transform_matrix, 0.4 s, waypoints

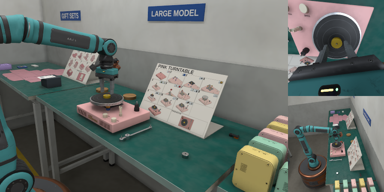R 412 322 138, 0 0 -100, -88 48 0, 50. Base. Camera 579 -756 460, 2 95 -30, 100 -1 3
matrix: -0.478 -0.878 -0.002 0.412 -0.878 0.478 -0.003 0.322 0.004 0.000 -1.000 0.138; gripper: 0.050
base: 0.000 0.000 0.000

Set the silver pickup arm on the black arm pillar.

matrix: -0.837 -0.548 0.004 0.435 -0.548 0.837 -0.005 0.290 -0.001 -0.006 -1.000 0.147
